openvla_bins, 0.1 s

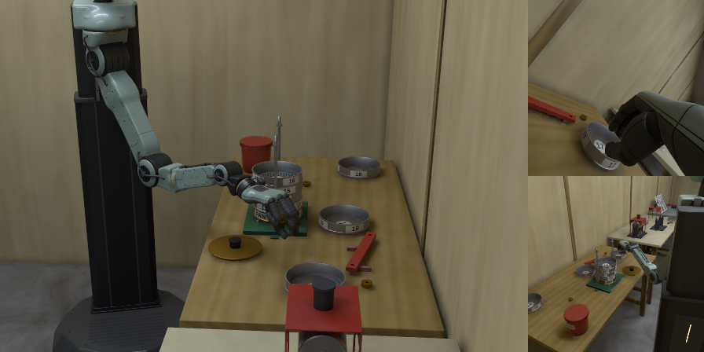R 68 156 2058, 40 91 -10, 57 -33 -76, 20, tips 20 37 149, 30 76 149, 9 76 150, -13 49 80. Base. Camera 985, 0 -94 -35

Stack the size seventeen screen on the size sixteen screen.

133 140 120 128 135 130 46 128 128 128 128 128 128 128 128 128 128 128 128 128 128 128
